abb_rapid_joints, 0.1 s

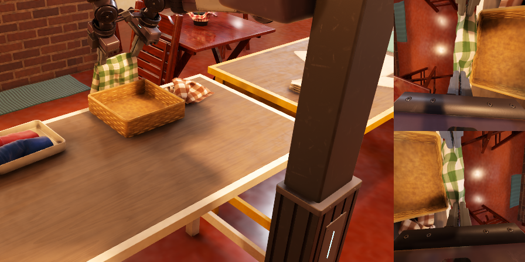R joints 34 0 -19 54 -20 -59 -53, 680 -73 170, 42 14 -90, 91 0 42, 3. L joints 65 10 -87 45 -44 -20 21, 682 53 168, 42 -14 -90, -91 0 -42, 2. Torso joints 941. Base. Camera -468 715 666, 63 -60 -50, -67 -74 4
T_ROB_R: MoveAbsJ [33.9,-0.2,-19.2,54.5,-19.9,-58.8,-53.3], vmax, fine, tool0;
T_ROB_R: g_MoveTo 2.7;
T_ROB_L: MoveAbsJ [65.2,10.4,-87.1,44.8,-43.6,-19.7,20.8], vmax, fine, tool0;
T_ROB_L: g_MoveTo 2.5;
Set_torso [941.2];
Set_base [0.0,0.0,0.0];

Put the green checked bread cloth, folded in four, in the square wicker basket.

T_ROB_R: MoveAbsJ [30.8,0.6,-19.8,58.2,-20.0,-59.4,-52.6], vmax, fine, tool0;
T_ROB_R: g_MoveTo 4.0;
T_ROB_L: MoveAbsJ [63.9,12.6,-87.0,49.2,-43.7,-21.4,22.2], vmax, fine, tool0;
T_ROB_L: g_MoveTo 3.2;
Set_base [-0.1,-0.1,0.0];
